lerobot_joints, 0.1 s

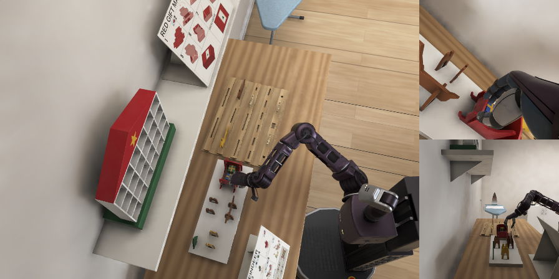R joints 126 40 -127 103 69 -66 85, 577 -195 144, 8 -7 -99, 94 -31 10, 23, tips 12 21 104, 18 57 105, 3 58 106, -10 58 103, -23 59 92. Torso joints 550. Base. Camera 577 332 1794, 7 -42 -90, -100 1 -8
{"j1.pos": 125.8, "j2.pos": 39.7, "j3.pos": -126.9, "j4.pos": 102.8, "j5.pos": 69.2, "j6.pos": -65.7, "j7.pos": 84.8, "grip.pos": 29, "thumb_x.pos": 12.2, "thumb_y.pos": 21.4, "thumb_z.pos": 104.3, "index_x.pos": 17.6, "index_y.pos": 56.7, "index_z.pos": 105.1, "middle_x.pos": 3.3, "middle_y.pos": 57.5, "middle_z.pos": 105.5, "ring_x.pos": -10.5, "ring_y.pos": 58.0, "ring_z.pos": 102.6, "little_x.pos": -23.3, "little_y.pos": 59.2, "little_z.pos": 91.5, "t1.pos": 550.1, "forward.pos": 0.0, "left.pos": 0.0, "turn_left.pos": 0.0}

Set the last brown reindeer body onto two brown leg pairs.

{"j1.pos": 130.4, "j2.pos": 48.7, "j3.pos": -129.8, "j4.pos": 105.2, "j5.pos": 70.1, "j6.pos": -67.1, "j7.pos": 77.5, "grip.pos": 29, "thumb_x.pos": 12.3, "thumb_y.pos": 21.3, "thumb_z.pos": 104.3, "index_x.pos": 17.6, "index_y.pos": 56.7, "index_z.pos": 105.0, "middle_x.pos": 3.2, "middle_y.pos": 57.1, "middle_z.pos": 105.6, "ring_x.pos": -10.4, "ring_y.pos": 58.5, "ring_z.pos": 102.6, "little_x.pos": -23.2, "little_y.pos": 59.8, "little_z.pos": 91.8, "t1.pos": 549.8, "forward.pos": 0.0, "left.pos": 0.1, "turn_left.pos": 0.0}
